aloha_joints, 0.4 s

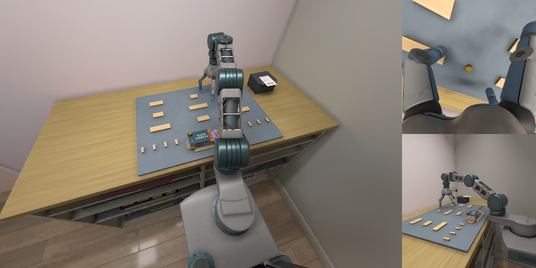R joints 12 4 49 41 -21 90 -65, 715 -145 1012, 0 0 -100, 34 94 0, 131, tips 0 -74 157, 124 0 138, 0 76 158, -124 0 138. Torso joints 581. Base. Head -17 53. Camera 11 142 1544, 58 -17 -80, -29 -96 0
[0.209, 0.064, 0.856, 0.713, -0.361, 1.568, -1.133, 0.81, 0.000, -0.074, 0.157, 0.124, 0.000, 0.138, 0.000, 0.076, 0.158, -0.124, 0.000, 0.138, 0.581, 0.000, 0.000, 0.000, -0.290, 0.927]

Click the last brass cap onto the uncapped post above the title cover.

[0.210, 0.061, 0.855, 0.715, -0.351, 1.568, -1.142, 0.61, 0.000, -0.055, 0.158, 0.124, 0.000, 0.138, 0.000, 0.059, 0.158, -0.124, 0.000, 0.138, 0.581, 0.000, 0.000, 0.000, -0.290, 0.927]
